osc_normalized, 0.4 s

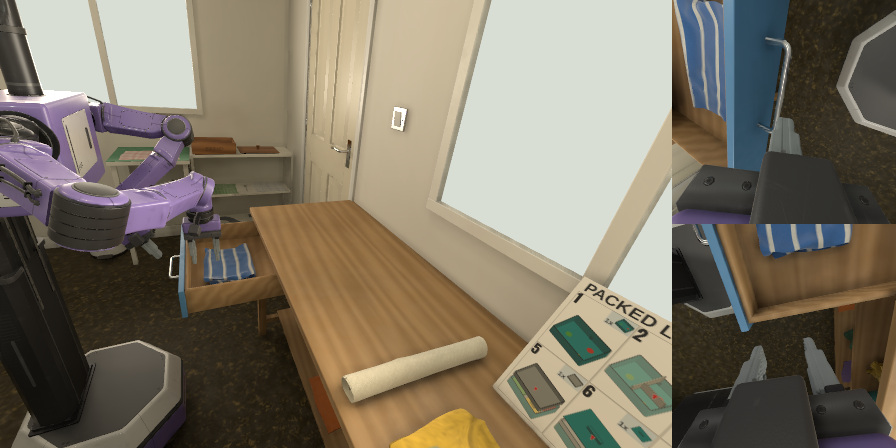R 396 -185 861, 1 1 -100, 100 -2 1, 50. L 239 77 743, 49 0 -87, -87 1 -49, 0. Base. Camera 394 -1015 1357, 40 81 -43, 91 -41 9

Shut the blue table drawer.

[-0.003, 0.001, -0.001, 0.000, 0.008, 0.002, -0.06, 0.239, -0.005, -0.228, 0.000, 0.000, 0.000, 1.00, 0.000, 0.000, 0.000]
